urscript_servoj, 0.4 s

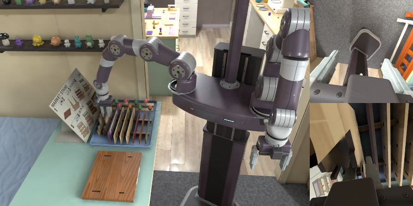R joints 83 68 12 74 1 26 72, 121 -646 108, 1 0 -100, -42 91 0, 20. L joints 17 1 29 135 -1 16 9, 268 251 313, 0 0 -100, 43 -90 0, 94. Torso joints 950. Base. Camera 999 246 1054, -69 -43 -59, -51 86 -4
servoj([1.4405, 1.1869, 0.2042, 1.2948, 0.0136, 0.4566, 1.2503]) # right
rq_move(201) # right
servoj([0.2970, 0.0114, 0.4981, 2.3499, -0.0093, 0.2841, 0.1601]) # left
rq_move(0) # left
set_torso([0.950])
set_base([0.000, 0.000, 0.0000])

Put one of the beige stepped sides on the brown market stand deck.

servoj([1.4407, 1.1870, 0.2053, 1.2959, 0.0135, 0.4539, 1.2502]) # right
rq_move(255) # right
servoj([0.2959, 0.0112, 0.4981, 2.3501, -0.0106, 0.2842, 0.1622]) # left
set_base([0.000, 0.000, 0.0006])
